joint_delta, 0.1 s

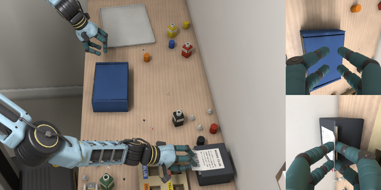R joints 47 36 -83 48 -43 -21 -51, 686 -354 909, 90 -8 -43, -42 4 -91, 0, tips 19 -4 131, 19 7 131, -19 6 130, -19 -5 130. L joints 37 52 -64 121 33 -73 -125, 462 160 998, 46 -9 -88, 87 -16 47, 12, tips 19 14 131, 19 -14 131, -19 -14 131, -19 15 131. Torso joints 864. Base. Camera 409 -857 1903, 14 63 -77, 98 -21 0

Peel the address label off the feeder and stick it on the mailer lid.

R506518492532534490472501t500511495i500486493m500486493r500512493 L500500500501500500500499t500500501i500500500m500500500r500500500 B500500500
